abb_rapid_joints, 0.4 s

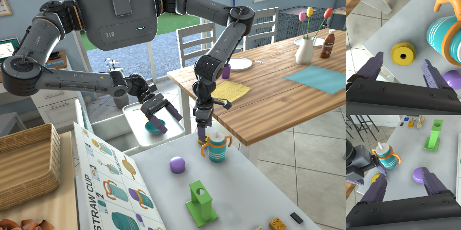R joints 74 29 -116 120 -2 -65 -80, 445 23 156, 71 37 -60, 46 -89 0, 80. L joints 74 34 -100 96 -72 -15 14, 444 170 60, 0 0 -100, 68 -73 0, 88. Torso joints 482. Camera 1080 -197 651, -78 28 -56, 40 91 -10
T_ROB_R: MoveAbsJ [74.0,28.5,-116.4,120.3,-2.4,-65.2,-80.0], vmax, fine, tool0;
T_ROB_R: g_MoveTo 80.3;
T_ROB_L: MoveAbsJ [74.0,34.0,-100.4,95.9,-72.2,-15.1,13.9], vmax, fine, tool0;
T_ROB_L: g_MoveTo 88.3;
Set_torso [481.7];

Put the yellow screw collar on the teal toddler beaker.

T_ROB_R: MoveAbsJ [73.9,28.5,-116.4,120.3,-2.4,-65.2,-80.0], vmax, fine, tool0;
T_ROB_L: MoveAbsJ [70.4,32.5,-101.8,91.4,-68.0,-16.9,10.4], vmax, fine, tool0;
